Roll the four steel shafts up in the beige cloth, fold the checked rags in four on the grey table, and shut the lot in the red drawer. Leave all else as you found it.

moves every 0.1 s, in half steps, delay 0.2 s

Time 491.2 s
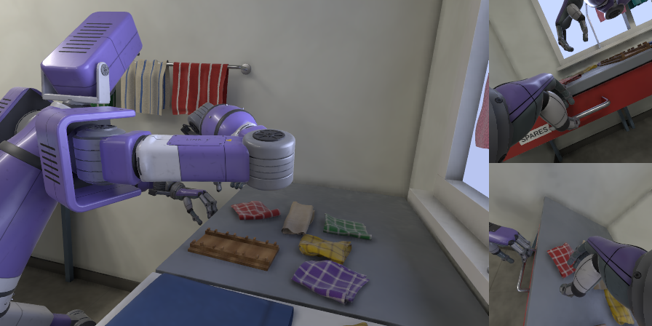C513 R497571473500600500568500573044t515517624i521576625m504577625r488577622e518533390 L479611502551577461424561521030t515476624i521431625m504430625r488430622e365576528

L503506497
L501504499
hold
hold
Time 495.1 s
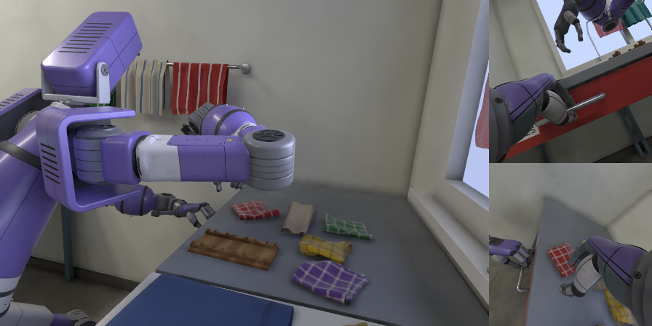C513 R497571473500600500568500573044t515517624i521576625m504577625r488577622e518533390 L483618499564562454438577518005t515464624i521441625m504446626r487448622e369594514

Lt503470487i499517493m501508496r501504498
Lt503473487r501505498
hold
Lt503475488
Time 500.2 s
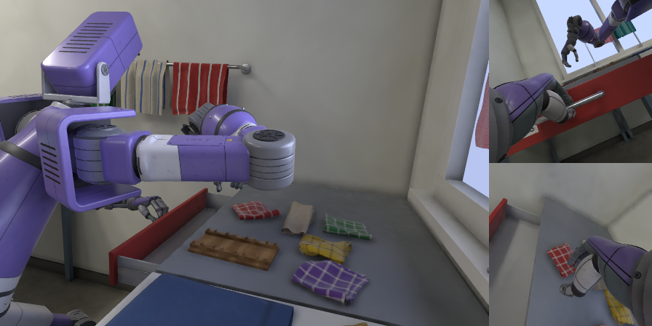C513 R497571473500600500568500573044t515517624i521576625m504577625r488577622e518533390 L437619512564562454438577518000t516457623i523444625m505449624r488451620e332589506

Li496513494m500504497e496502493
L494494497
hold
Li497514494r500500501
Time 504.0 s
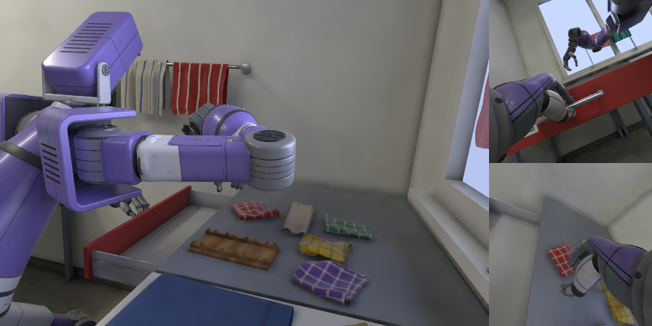C513 R497571473500600500568500573044t515517624i521576625m504577625r488577622e518533390 L419619517564562454438577518000t515456623i522443625m504449624r488451620e323588500

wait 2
L490494502t503484493i500513495m500503498r500504498
L493496502
L497496500
L500496500
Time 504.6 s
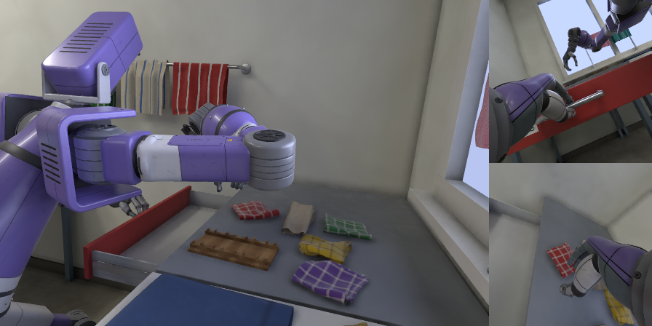C513 R497571473500600500568500573044t515517624i521576625m504577625r488577622e518533390 L418619517564562454438577518000t514456623i522442626m504448624r487450621e323588499

L501496499
hold
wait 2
R499502499
R494504500499500504500
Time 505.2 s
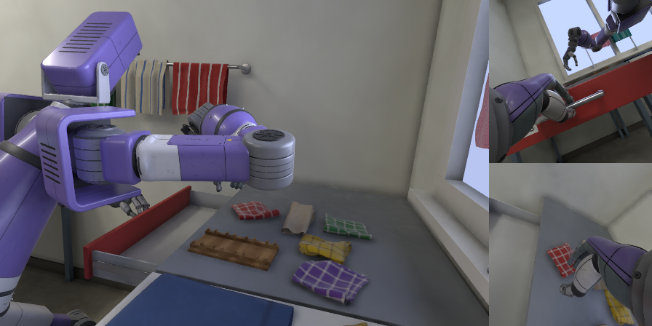C513 R497571473500600500568500573044t515517624i521576625m504577625r488577622e518533390 L419619517564562454438577517000t515456623i522444625m504449623r487452620e323589499

R489510500497500511500 L501498499
R484514502496500518500
R479518502495500523500e501500499
R472522500493502530500e500494500 Lt503483493i498509497
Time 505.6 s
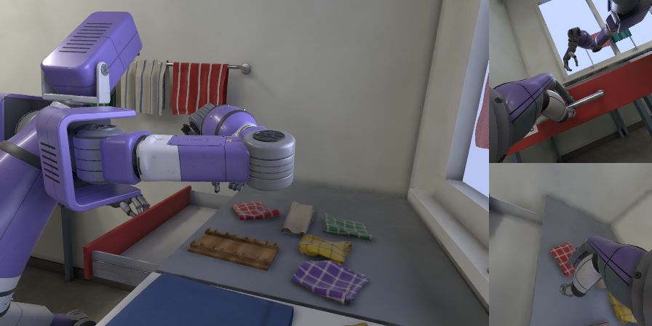C513 R494573473493600498568506573044t515517624i521576625m504577625r488577622e518533390 L419619517564562454438577517000t515456623i522444625m504450623r488452620e323589499

R465522502492504537500e501496499
R460520504494506544500e499496501
R458518506494508550500
R455512509494512552500e501504499 Li500509496
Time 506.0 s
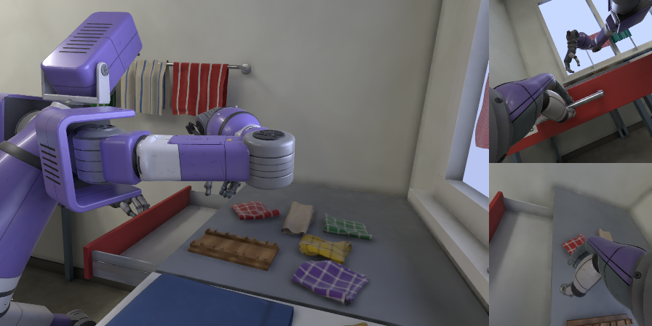C513 R486577474468595494565526571044t515517624i521576625m504577625r488577622e518533391 L419619517564562454438577518000t515456623i520445625m504450623r488452620e323589499

R454504514494516558500e500500503
R452494521495522565500e499496504 Lr500500501
R458484529497528569500e500498497
R467472537497534572500e500500500
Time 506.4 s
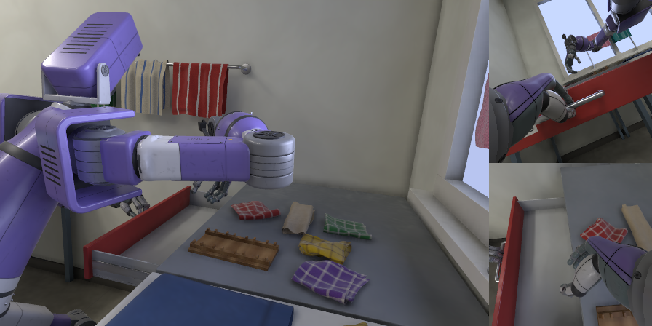C513 R476577477433574496556554563044t515517624i521576625m504577625r488577622e518533391 L419619517564562454438577518000t515456623i521445625m504450623r488452620e323589500

R481462548496540574500e500502506 Lt502483493r500499500
R500456561497548578500e500502506
R524450570498556576500e500500503
R552448575498562576500e500500500
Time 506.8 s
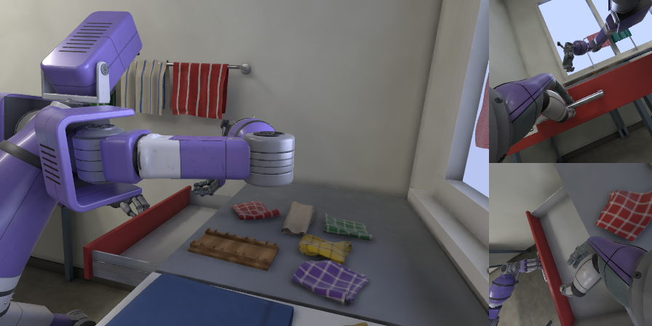C513 R470569488406531518535580548044t515517624i521577625m504577625r488577622e518533392 L419620517564562454438577518000t515456623i521445625m504450623r487452621e324589499

R581450578498568576500e500500500
R610460579497574575500e500500500
R641472573496580574500e500502497
R664488558494584569500e500502497
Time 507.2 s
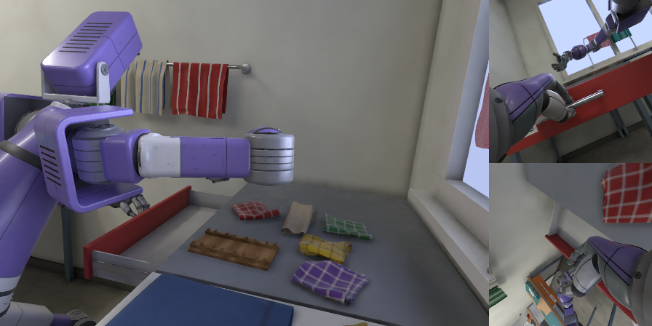C513 R486557506422482560507593536044t515517624i521577625m504577625r488577622e518533392 L419620517564562454438577517000t514456623i521445625m504450623r487451621e323589499

R690504542493590571500e500502497
R700522518491590567500e500500500
R709540491491592564500e500498500
R710544467493594565500
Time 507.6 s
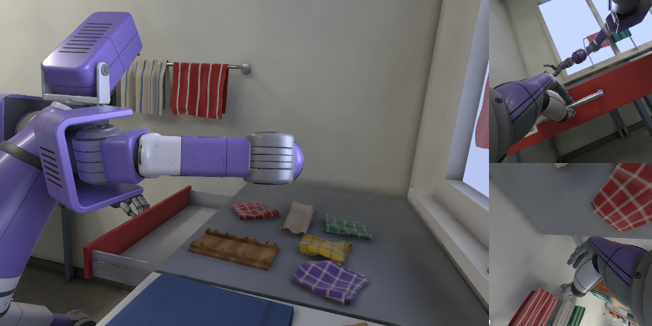C513 R526556516485462591483592535044t515517624i521577625m504577625r488577622e518533393 L419620517564562454438577518000t514456623i521445625m504450623r487451621e323589499

R708516448503602581500
R695492433517608597500
R663492418529606606500e500506497
R630510403532602608500e500512494 Li500508497r500501500
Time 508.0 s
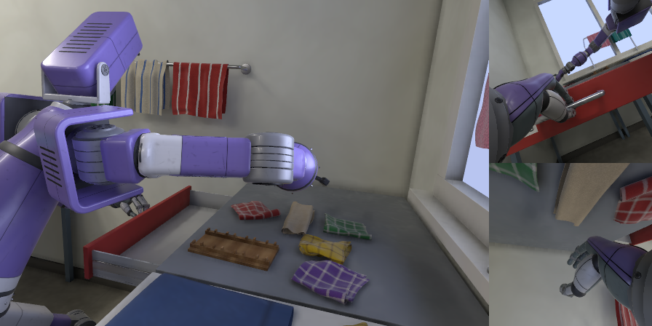C513 R571561506565476572465575556044t515517624i521577625m504577625r488577622e518533393 L419620517564562454438577517000t514456623i521445625m504450623r487451621e323589499

R592532399533592607500
R559538404533584601500
R539542410534580597500 Lt501483492r500499500
R523536419533572590500
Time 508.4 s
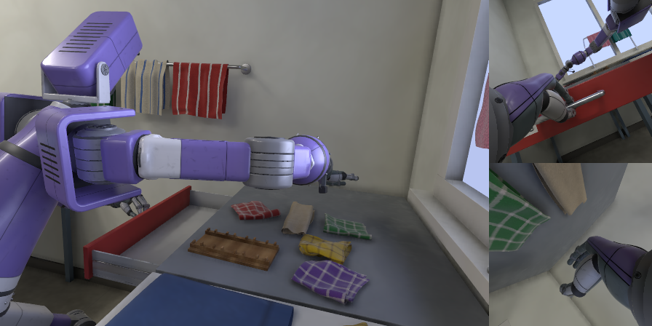C513 R593568483594531515475532591044t515517624i521577625m504577625r488577622e518535392 L419620517564562454438577517000t515456623i521445625m504450623r487452621e324589499

R507532432531564583500
R492524445530558579500
R481518459527552570500 Lr500501500
R474510469525544563500
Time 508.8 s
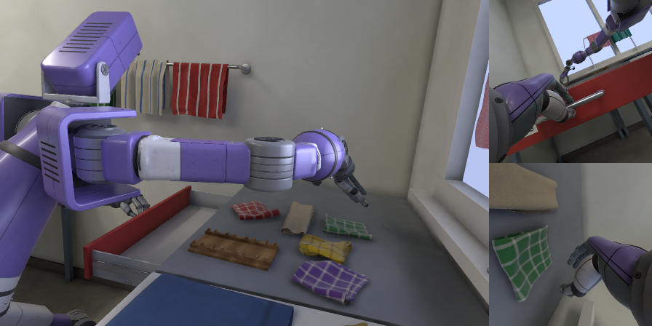C513 R594577468560580490510505599044t515517624i521577625m504577625r488577622e518535392 L419620517564562454438577517000t514456623i521445625m504450623r487451621e324589499

R474506478521536556500
R476500485518528548500
R477498489516524541500 Lr500499500
R480496492513518532500 L497496500
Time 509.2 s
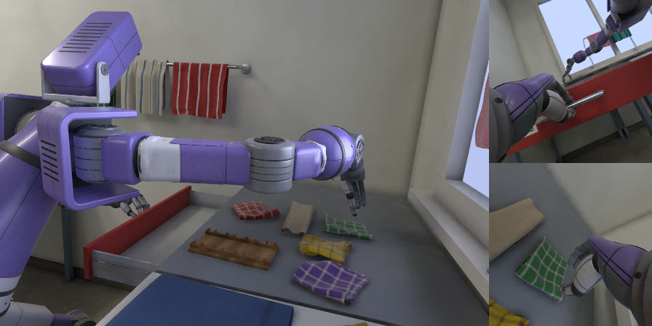C513 R587579463520598493536499593044t515517624i521577625m504577625r488577622e518536392 L419620517564562454438577517000t514456623i521445625m504450623r487452621e324589499

R486494495510514524500
R490496496506508517500 Lr500501500
R494498497
hold
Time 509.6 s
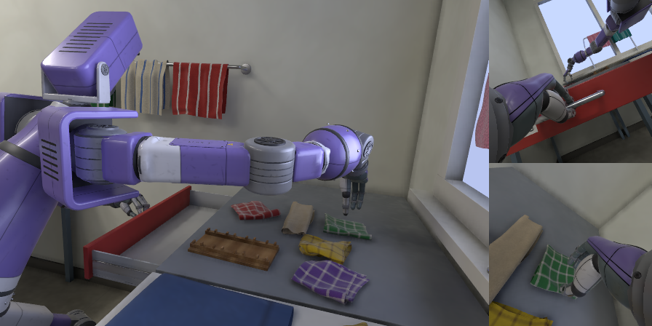C513 R583579462501600500546500589044t515517624i521577625m504577625r488577622e518536391 L419620517564562454438577517000t514456623i521445625m504450623r487451621e323589499

hold
Lr500499500
hold
Rt500499500i500502500m500499500
Rt500493501i499509501m500491497r500494498
Rt500483501i497516501m501475480r500480487 Lr500501500
Rt500476500i495523499m502469460r502464465
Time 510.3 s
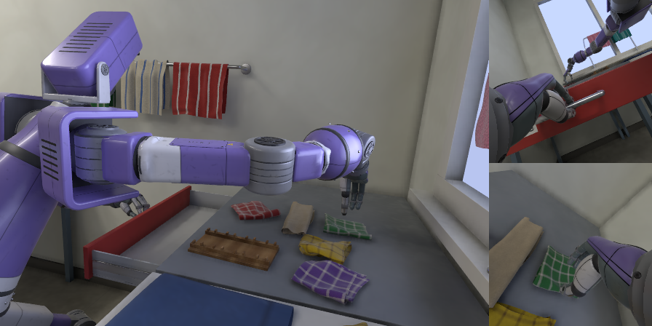C513 R583579462500600500546500589045t515516624i521578625m504576625r488577622e518536392 L419620517564562454438577517000t514456623i521445625m504450623r487451621e323589499

Rt500480498i495520497m501480461r502472456
Rt500487497m501492475r502486461
Rm501499488r501498479
Rm500499494
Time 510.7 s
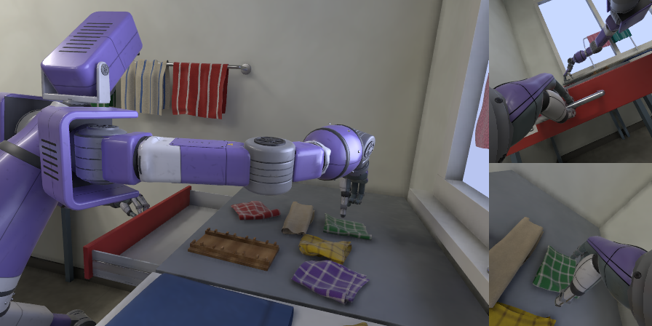C513 R583579462500600500546500589067t515491624i516603624m506544584r489541581e518536392 L419620517564562454438577517000t514456623i521445625m504450623r487452621e323589499

Rt500499500m500500496r500500497
hold
hold
hold
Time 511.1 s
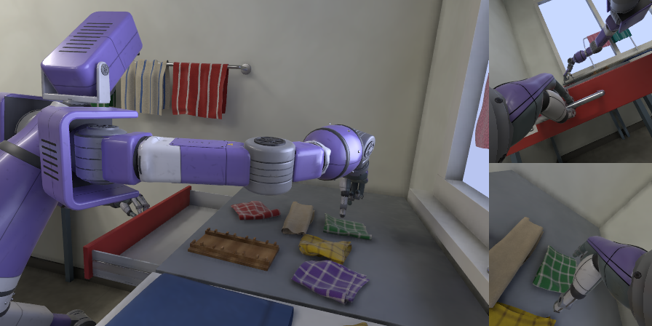C513 R583579462500600500546500589072t515488623i515606624m506543575r490540567e518536392 L419620517564562454438577517000t514456623i521445625m504450623r487452621e323589499

hold
R500502500t500504501i500489502
R500504500t500510501i500484502
R503508500t500511501i500484501
R503510500500498500500t500513500i500488500
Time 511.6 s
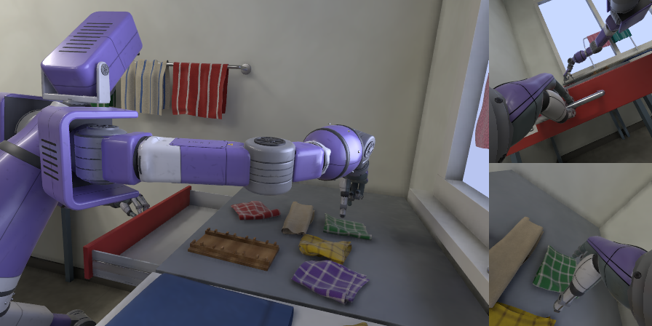C513 R583579462500600500546500589062t515493624i515595625m506544575r490540566e518536392 L419620517564562454438577517000t514456623i521445625m504450623r487452621e323589499

R503512500500496500500t500512500i500489500
R503512500500496500500t500512500i500488500
R506512500t500512500i500488500
R506514500500496500500t500511500i500489500
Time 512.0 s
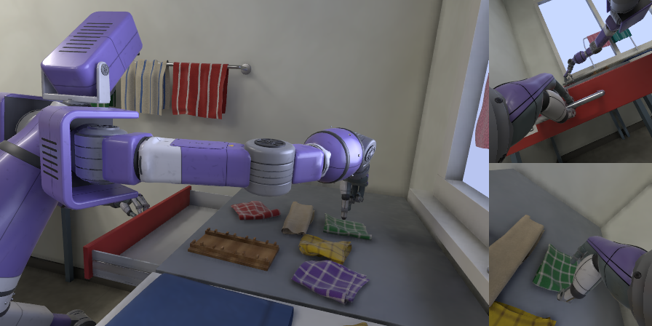C513 R584581462500600500544500590038t515508624i515580626m506544575r490540566e518537393 L419620517564562454438577517000t514456623i521445625m504450623r487452621e323589499

R504514501t500510500i500495500
R503514500500496500500t500509500i500496500
R503512500t500501500i500495499
R503514500500498500500t501509498i502485497m500500497r500501498
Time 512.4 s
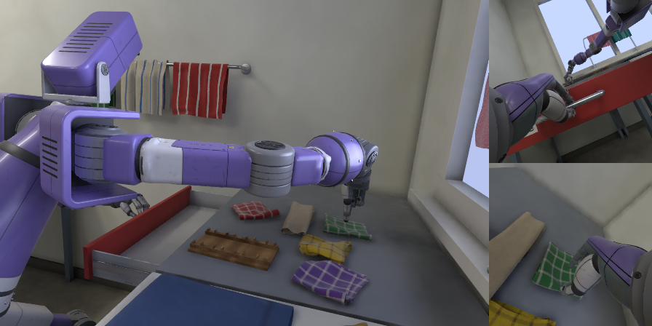C513 R585584463500600500542500591021t515521624i515570626m506543574r490540566e518538395 L419620517564562454438577517000t514456623i521445625m504450623r487452621e323589499

R503514500500498500500t500503500i500499500m500500499r500501500
R503514500t500507499i500496499r500500499
R503514500500498500500t499499501i498507501m500500502r500500501
R500514500
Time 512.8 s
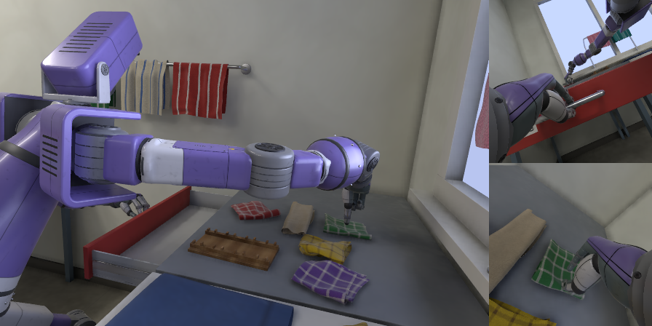C513 R585587463500600500541500591012t515526624i516564625m506543573r490541565e518540397 L419620517564562454438577517000t514456623i521445625m504450623r487452621e323589499

R500514500i499505501r500500501
R499514499t500499500
R500514500
R500512500
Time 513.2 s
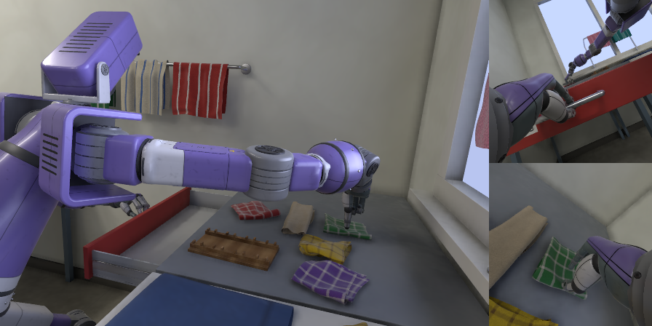C513 R585590463500600500540501591015t515525625i515568625m506543575r490541566e518541397 L419620517564562454438577517000t514456623i521445625m504450623r487452621e323589499

R500512500
R499514499
R499514499
R501512499
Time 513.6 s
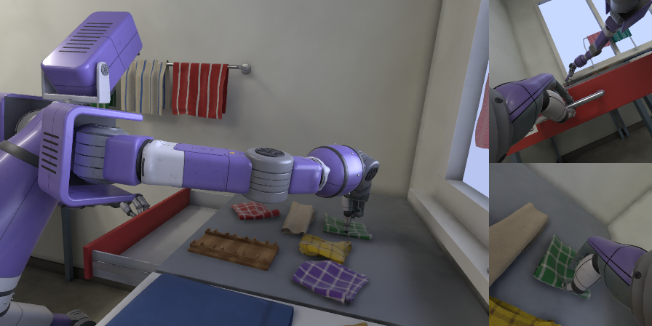C513 R585593463500600500541500591015t515525624i515568625m506543575r490541566e518543397 L419620517564562454438577517000t514456623i521445625m504450623r487452621e323589499

R501508499
R500508500
hold
R499504499
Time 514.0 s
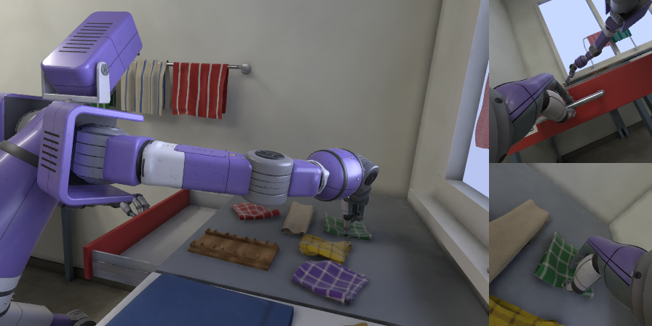C513 R586595463500600500540500591015t515525624i515568625m506543575r490541566e518543398 L419620517564562454438577517000t514456623i521445625m504450623r487452621e323589499

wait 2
R500504500500500500500
Ri500501500
Rt500503500i500498500
Rt500505500i500496500
Rt500505500
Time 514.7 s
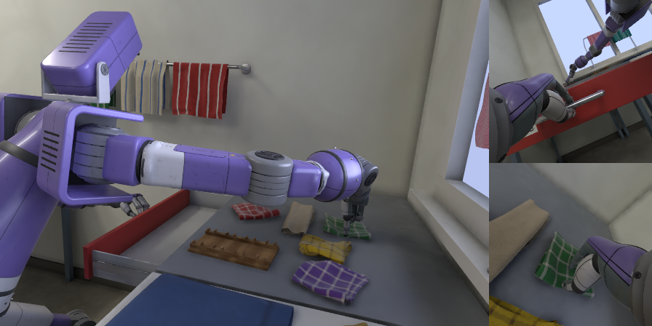C513 R586595463500600500541500591015t515525624i515567625m506543575r490541566e518544397 L419620517564562454438577517000t514456623i521445625m504450623r487452621e323589499

Rt500505500i500495500
Rt500505500i500495500
Rt500505500i500495500
Rt501506500i501494500
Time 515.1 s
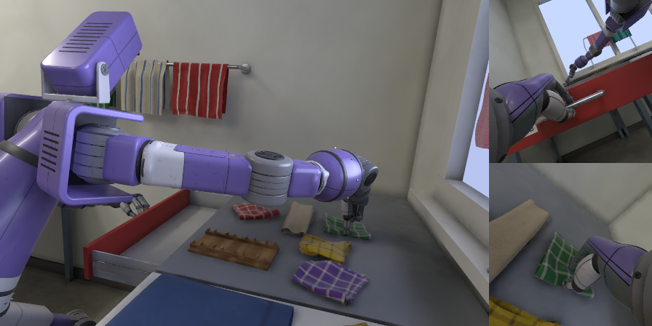C513 R586595463500600500541500591010t515529625i515564626m506543574r490541566e518544397 L419620517564562454438577517000t514456623i521445625m504450623r487452621e323589499

Rt501506500i501494500
Rt500507500i501493500
Rt500507499i501493499
Rt500508499i501492499
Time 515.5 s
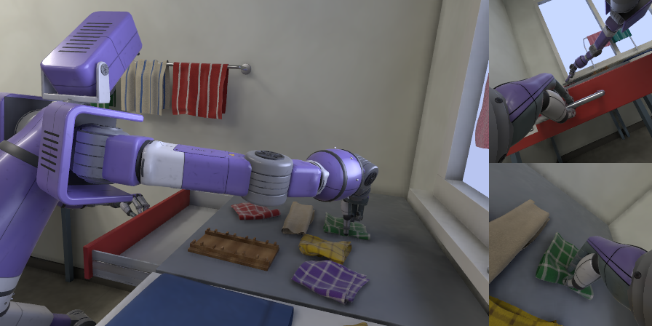C513 R586595463500600500541500591003t515533625i516559626m506543574r490541566e518544397 L419620517564562454438577517000t514456623i521445625m504450623r487452621e323589499

Rt500507499i501492498
Rt500507499i500497499
Rt501510497i502490497m500500499
Rt502520492i504479492m500500497r500500497
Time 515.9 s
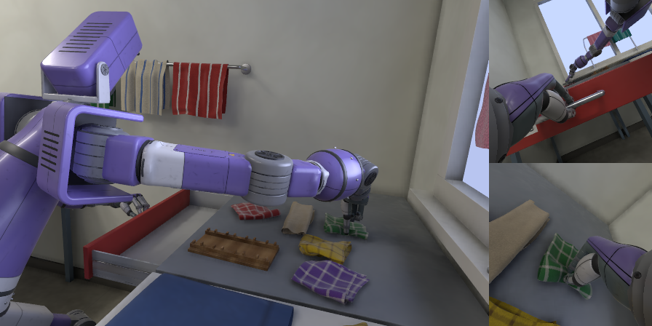C513 R586595463500600500541500591000t515537626i516555626m506543574r490541566e518544397 L419620517564562454438577517000t514456623i521445625m504450623r487452621e323589499

R500506497t504529487i506469486 Lt502482493i499507498r500499500
Rt504531485i506469484m500500497r500500497
Rm500500497r500500497
Rt504532485i506470484m500500497 L500496500i499509497r500501500
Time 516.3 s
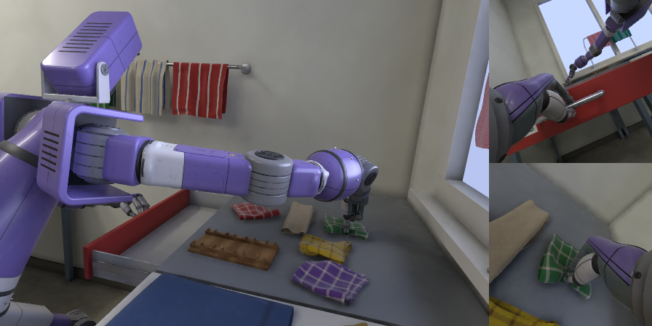C513 R586595463500600500541500591000t515538625i516553626m506543572r490541563e518544397 L419620517564562454438577517000t514456623i521444625m504450623r487451621e323589499

Rm500500497r500500497 Lt502483492
Rm500500497r500501497
Rm500500497 Li500508497r500499500
Rm500500497r500501497
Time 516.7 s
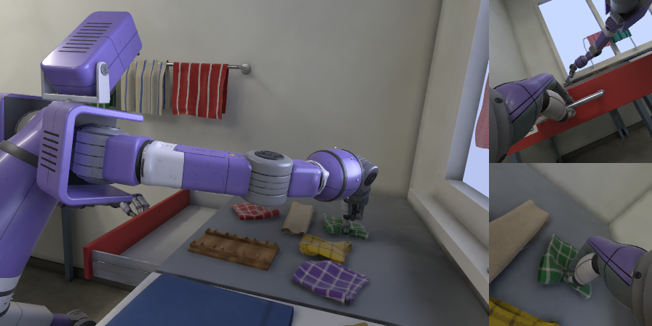C513 R586595463500600500541500591000t515538625i516553626m506544568r490541560e518544397 L419620517564562454438577517000t514456623i520444625m504449623r487452621e323589499

Rm500500497
R500504497m500501498r500501498 Lr501501499
R500500497m500501498
R500494497m500501499r500501499
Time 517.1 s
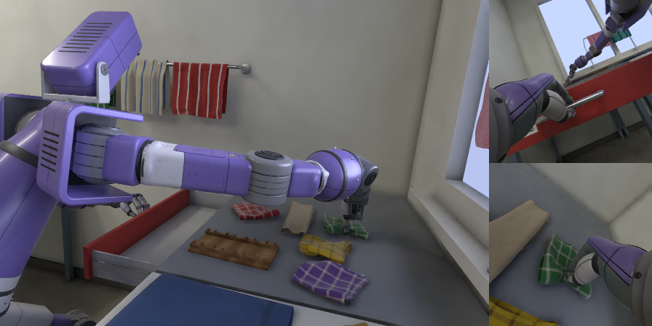C513 R586595463500600500541500591000t515538625i516553626m506544564r490542557e518544397 L419620517564562454438577517000t514456623i521444625m504449623r487451621e323589499

R499488499
R499480499
R500474500
R500468500
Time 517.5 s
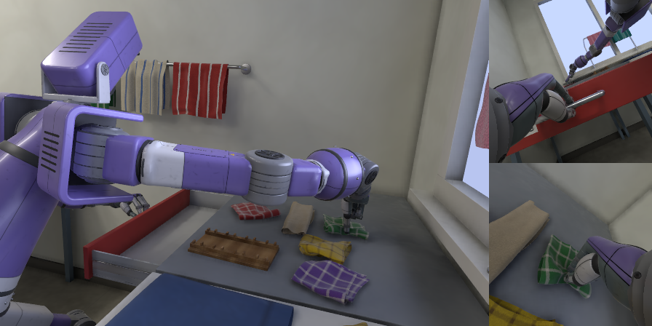C513 R585593463500600500541500591000t515538625i516553626m506545563r490543556e518543397 L419620517564562454438577517000t514456623i521444625m504450623r488452620e323589499

R500464500
R497460500
R497458500
R496460501e501476499
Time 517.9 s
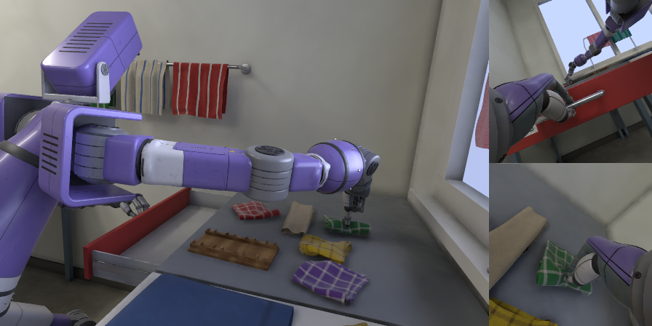C513 R586587463500600500541500591000t515538625i516553626m506545563r490543556e518540397 L419620517564562454438577517000t514456623i521444625m504450623r488452620e323589499

R496458504
R493460504
R492460506
R489462506
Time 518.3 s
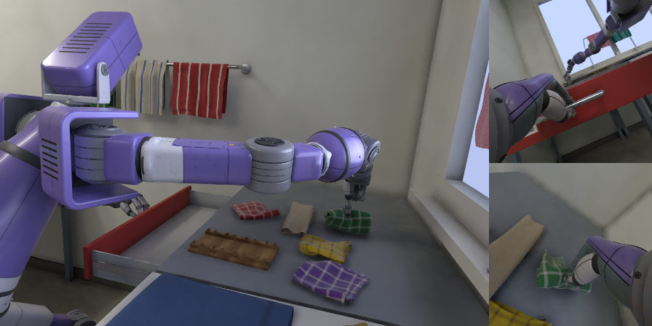C513 R585578463500600500541500591000t515538625i516553626m506545563r490543556e518536396 L419620517564562454438577517000t514456623i521445625m504450623r488452620e323589499

R486462509
R483466509500498500500
R482468510
R482472510500498500500
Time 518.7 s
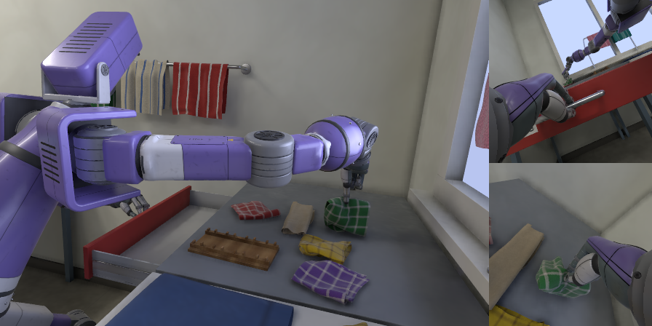C513 R582571465500600500541500591000t515538625i516553626m506545563r490543556e518533396 L419620517564562454438577517000t514456623i521445625m504450623r488452620e323589499

R486476509
R489482506
R490486504
R493490504500498500500
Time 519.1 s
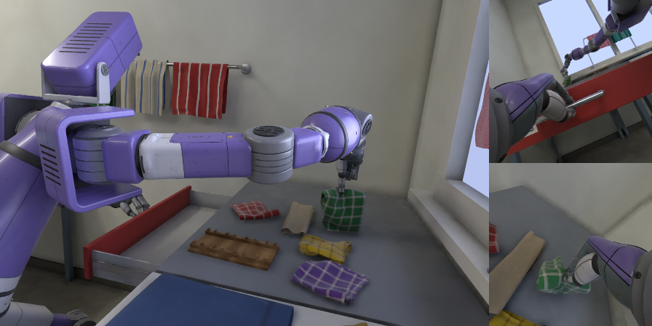C513 R579565467500600500540500592000t515538625i516553626m506545563r490543556e518531395 L419620517564562454438577517000t514456623i521445625m504450623r488452620e323589499

R494492503 Lt501483492
hold
hold
hold
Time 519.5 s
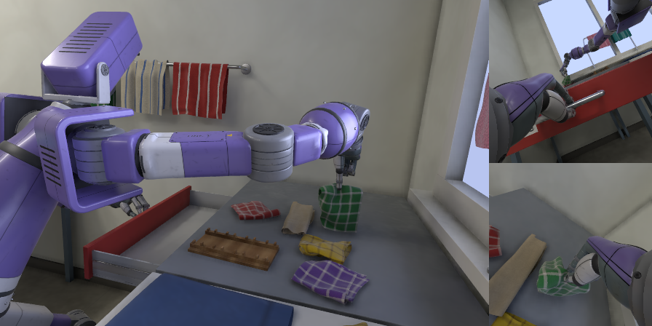C513 R578563468500600500539500592000t515538625i516553626m506545563r490543556e518530395 L419620517564562454438577517000t514456623i521445625m504450623r488452620e323589499

hold
hold
hold
hold
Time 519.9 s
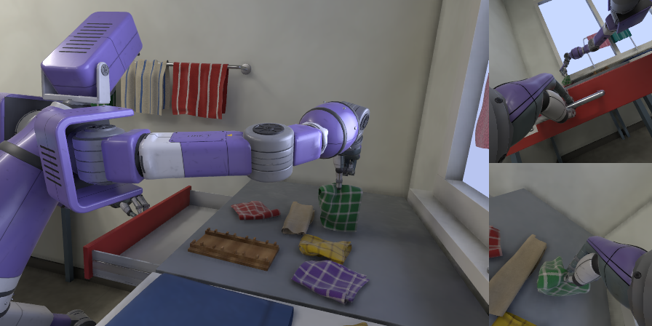C513 R578563468500600500539500592000t515538625i516553626m506545563r490543556e518530395 L419620517564562454438577517000t514456623i521445625m504450623r488452620e323589499

hold
hold
R500500500
hold
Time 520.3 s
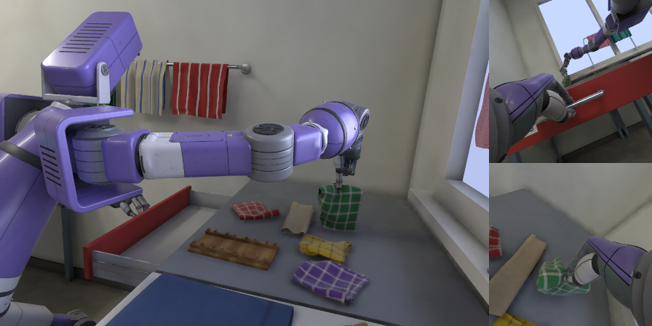C513 R578563468500600500539500592000t515538625i516553626m506545563r490543556e518530395 L419620517564562454438577517000t514456623i521445625m504450623r488452620e323589499

hold
hold
R497498500
R494496503
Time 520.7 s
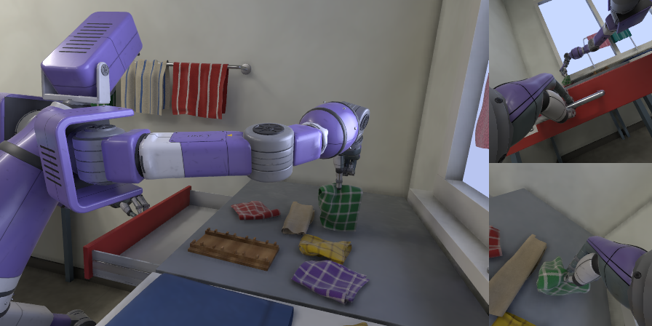C513 R578563468500600500539500592000t515538625i516553626m506545563r490543556e518530395 L419620517564562454438577517000t514456623i521445625m504450623r488452620e323589499

R490494507
R486494512503500500500
R479490516
R475488517503498500500
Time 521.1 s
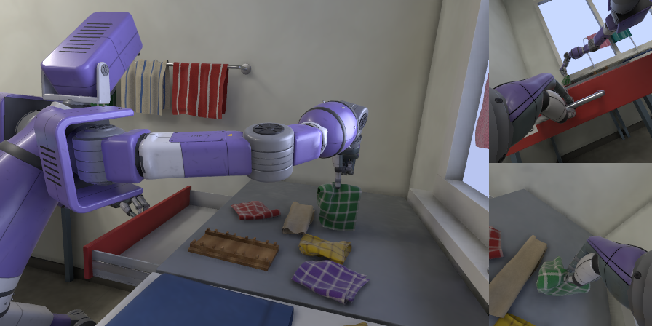C513 R576563469500600500539500592000t515538625i516553626m506545563r490543556e518530395 L419620517564562454438577517000t514456623i521445625m504450623r488452620e323589499

R469486523
R465484527504498499500e500492494
R460482533504498499500e497486492
R455480535504498499500e499490499
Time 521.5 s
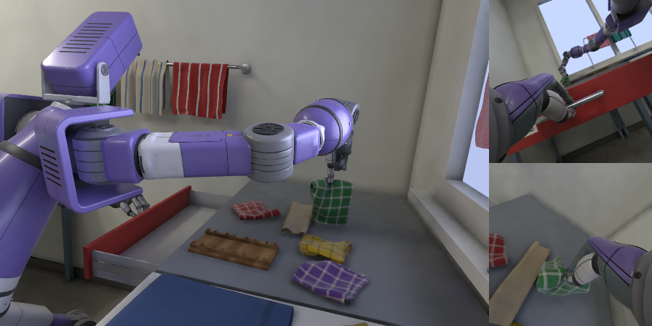C513 R571560474501600502538498593000t515538625i516553626m506545563r490543556e518530394 L419620517564562454438577517000t514456623i521445625m504450623r488452620e323589499

R450480540504496499500e499494501
R444482546507496498500
R440484551
R439488552504498499500
